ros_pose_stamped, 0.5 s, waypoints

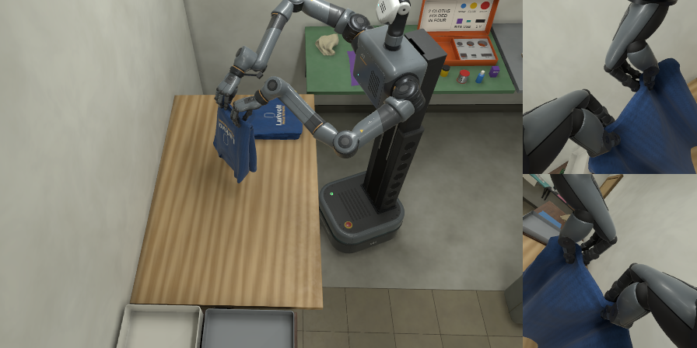R 716 -144 424, 33 9 -94, 75 58 32, 3, tips 15 32 124, 24 51 125, 6 53 124, -13 47 120. L 690 -40 427, 33 8 -94, -93 19 -32, 4, tips 18 -31 123, 24 -51 125, 6 -51 125, -13 -49 121. Base. Camera 948 1165 1758, -16 -56 -81, -94 33 -5
right_pose: {position: {x: 0.7158, y: -0.1438, z: 0.4239}, orientation: {x: 0.442, y: 0.880, z: 0.114, w: 0.131}}
right_gripper: {position: 0.0029}
right_thumb: {thumb_x: 0.0154, thumb_y: 0.0325, thumb_z: 0.1241}
right_index: {index_x: 0.0238, index_y: 0.0510, index_z: 0.1251}
right_middle: {middle_x: 0.0056, middle_y: 0.0529, middle_z: 0.1240}
right_ring: {ring_x: -0.0126, ring_y: 0.0473, ring_z: 0.1205}
left_pose: {position: {x: 0.6898, y: -0.0395, z: 0.4266}, orientation: {x: -0.630, y: 0.756, z: -0.079, w: 0.156}}
left_gripper: {position: 0.0036}
left_thumb: {thumb_x: 0.0178, thumb_y: -0.0308, thumb_z: 0.1233}
left_index: {index_x: 0.0238, index_y: -0.0505, index_z: 0.1249}
left_middle: {middle_x: 0.0056, middle_y: -0.0511, middle_z: 0.1247}
left_ring: {ring_x: -0.0127, ring_y: -0.0486, ring_z: 0.1209}
base: {forward: 0.0000, left: 0.0000, turn_left: 0.000}

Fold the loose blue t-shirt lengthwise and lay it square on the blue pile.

right_pose: {position: {x: 0.7133, y: -0.1450, z: 0.4239}, orientation: {x: 0.443, y: 0.879, z: 0.121, w: 0.128}}
right_gripper: {position: 0.0000}
right_thumb: {thumb_x: 0.0206, thumb_y: 0.0642, thumb_z: 0.1107}
right_index: {index_x: 0.0227, index_y: 0.0321, index_z: 0.1161}
right_middle: {middle_x: 0.0056, middle_y: 0.0460, middle_z: 0.1205}
right_ring: {ring_x: -0.0119, ring_y: 0.0446, ring_z: 0.1191}
left_pose: {position: {x: 0.6885, y: -0.0400, z: 0.4268}, orientation: {x: -0.630, y: 0.757, z: -0.079, w: 0.156}}
left_gripper: {position: 0.0002}
left_thumb: {thumb_x: 0.0198, thumb_y: -0.0591, thumb_z: 0.1120}
left_index: {index_x: 0.0226, index_y: -0.0312, index_z: 0.1155}
left_middle: {middle_x: 0.0056, middle_y: -0.0443, middle_z: 0.1198}
left_ring: {ring_x: -0.0122, ring_y: -0.0486, ring_z: 0.1206}
base: {forward: 0.0000, left: 0.0000, turn_left: -0.298}
